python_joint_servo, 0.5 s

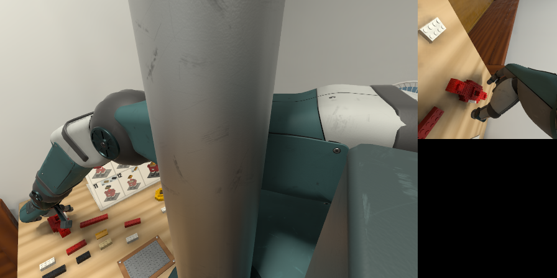R joints -97 86 44 3 -57, -12 785 46, 46 42 -78, -75 66 -8, 50, tips 15 3 124, 15 91 125, 6 44 75. Torso joints 806. Base. Camera -132 130 533, 75 47 -47, 52 -86 -3
arm.servo_j([-1.688, 1.498, 0.769, 0.048, -0.988])
arm.gripper.move(0.050)
arm.move_thumb(0.015, 0.003, 0.124)
arm.move_index(0.015, 0.091, 0.125)
arm.move_middle(0.006, 0.044, 0.075)
torso.move(0.806)
base.move(0.000, 0.000, 0.000)

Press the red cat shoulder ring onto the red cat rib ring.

arm.servo_j([-1.689, 1.537, 0.726, 0.052, -0.987])
arm.gripper.move(0.049)
arm.move_thumb(0.015, 0.005, 0.124)
arm.move_index(0.015, 0.089, 0.125)
